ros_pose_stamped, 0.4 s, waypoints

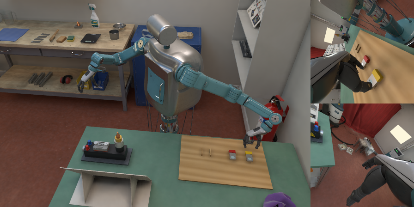R 472 -315 223, 0 0 -100, 100 0 0, 96, tips 15 -12 123, 21 106 124, 4 106 125. L -182 599 82, 23 28 -93, -77 64 0, 32, tips 15 -15 124, 15 -79 125, 6 -43 74. Base. Camera 850 1172 1283, -41 -66 -64, -84 54 -1
right_pose: {position: {x: 0.4716, y: -0.3145, z: 0.2229}, orientation: {x: 0.707, y: 0.707, z: 0.000, w: 0.000}}
right_gripper: {position: 0.0960}
right_thumb: {thumb_x: 0.0150, thumb_y: -0.0120, thumb_z: 0.1231}
right_index: {index_x: 0.0212, index_y: 0.1056, index_z: 0.1243}
right_middle: {middle_x: 0.0040, middle_y: 0.1063, middle_z: 0.1253}
left_pose: {position: {x: -0.1820, y: 0.5989, z: 0.0819}, orientation: {x: -0.416, y: 0.890, z: 0.080, w: 0.167}}
left_gripper: {position: 0.0317}
left_thumb: {thumb_x: 0.0147, thumb_y: -0.0146, thumb_z: 0.1241}
left_index: {index_x: 0.0148, index_y: -0.0795, index_z: 0.1254}
left_middle: {middle_x: 0.0061, middle_y: -0.0432, middle_z: 0.0740}
base: {forward: 0.0000, left: 0.0000, turn_left: 0.000}

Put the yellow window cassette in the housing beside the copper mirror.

right_pose: {position: {x: 0.4716, y: -0.3146, z: 0.2228}, orientation: {x: 0.707, y: 0.707, z: 0.000, w: 0.000}}
left_pose: {position: {x: -0.1811, y: 0.5972, z: 0.0290}, orientation: {x: -0.417, y: 0.890, z: 0.079, w: 0.166}}
left_gripper: {position: 0.0320}
left_thumb: {thumb_x: 0.0148, thumb_y: -0.0147, thumb_z: 0.1241}
left_middle: {middle_x: 0.0058, middle_y: -0.0436, middle_z: 0.0733}
